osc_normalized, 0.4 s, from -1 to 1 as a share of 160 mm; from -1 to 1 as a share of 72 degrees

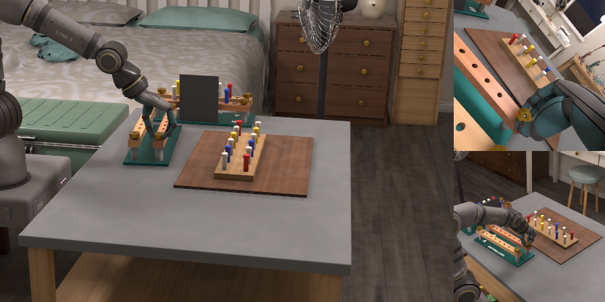R 431 93 78, -1 1 -100, 98 19 -1, 18, tips 13 25 104, 17 56 105, 3 54 104. Base. Camera 834 -1588 662, -13 93 -34, 99 15 2

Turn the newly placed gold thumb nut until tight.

[0.010, 0.000, 0.006, -0.001, -0.005, 0.201, 0.45, -0.024, -0.090, 0.022, 0.002, 0.063, 0.015, -0.003, 0.040, 0.009, 0.000, 0.000, 0.000]
